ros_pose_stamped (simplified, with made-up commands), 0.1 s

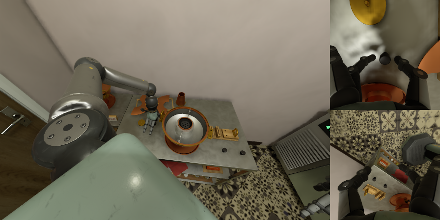R 507 -336 216, 0 0 -100, -99 16 0, 66, tips 0 -42 145, 23 103 129, 0 41 147, -23 102 130. L 412 443 28, 0 0 -100, 96 28 0, 43, tips 0 31 145, 23 -103 129, 0 -30 147, -23 -98 133. Base. Head 43 49. Camera 112 54 730, 48 45 -75, 68 -73 0
right_pose: {position: {x: 0.5070, y: -0.3360, z: 0.2162}, orientation: {x: -0.648, y: 0.762, z: 0.000, w: 0.003}}
right_gripper: {position: 0.0659}
right_thumb: {thumb_x: 0.0000, thumb_y: -0.0423, thumb_z: 0.1445}
right_index: {index_x: 0.0230, index_y: 0.1026, index_z: 0.1292}
right_middle: {middle_x: 0.0000, middle_y: 0.0413, middle_z: 0.1467}
right_ring: {ring_x: -0.0230, ring_y: 0.1023, ring_z: 0.1295}
left_pose: {position: {x: 0.4121, y: 0.4428, z: 0.0281}, orientation: {x: -0.598, y: -0.802, z: -0.002, w: 0.000}}
left_gripper: {position: 0.0433}
left_thumb: {thumb_x: 0.0000, thumb_y: 0.0314, thumb_z: 0.1448}
left_index: {index_x: 0.0230, index_y: -0.1027, index_z: 0.1292}
left_middle: {middle_x: 0.0000, middle_y: -0.0296, middle_z: 0.1467}
left_ring: {ring_x: -0.0230, ring_y: -0.0982, ring_z: 0.1330}
base: {forward: 0.0000, left: 0.0000, turn_left: 0.000}
head: {pan: 0.746, tilt: 0.850}

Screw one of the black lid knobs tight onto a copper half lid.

right_pose: {position: {x: 0.5072, y: -0.3360, z: 0.2160}, orientation: {x: -0.648, y: 0.762, z: 0.001, w: 0.003}}
right_gripper: {position: 0.0669}
right_thumb: {thumb_x: 0.0000, thumb_y: -0.0435, thumb_z: 0.1445}
right_index: {index_x: 0.0230, index_y: 0.1021, index_z: 0.1288}
right_middle: {middle_x: 0.0000, middle_y: 0.0425, middle_z: 0.1466}
right_ring: {ring_x: -0.0230, ring_y: 0.1022, ring_z: 0.1297}
left_pose: {position: {x: 0.4124, y: 0.4425, z: 0.0281}, orientation: {x: -0.598, y: -0.802, z: -0.001, w: 0.000}}
left_gripper: {position: 0.0385}
left_thumb: {thumb_x: 0.0000, thumb_y: 0.0279, thumb_z: 0.1448}
left_index: {index_x: 0.0230, index_y: -0.1032, index_z: 0.1288}
left_middle: {middle_x: 0.0000, middle_y: -0.0256, middle_z: 0.1467}
left_ring: {ring_x: -0.0230, ring_y: -0.1025, ring_z: 0.1288}
base: {forward: 0.0001, left: 0.0000, turn_left: 0.000}
